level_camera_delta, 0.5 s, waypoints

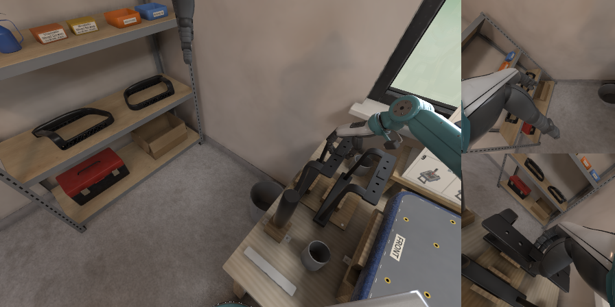R 371 505 454, 7 100 -6, -75 9 66, 33, tips 15 22 124, 23 71 125, 5 71 125. L -87 155 433, 0 100 0, 14 0 -99, 96, tips 15 12 123, 21 -106 124, 4 -106 125. Base. Camera 745, 0 75 67, 100 0 0

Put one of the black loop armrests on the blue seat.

R460460530483500481486t505542482i498476492m500479492 L500500500 B500500500
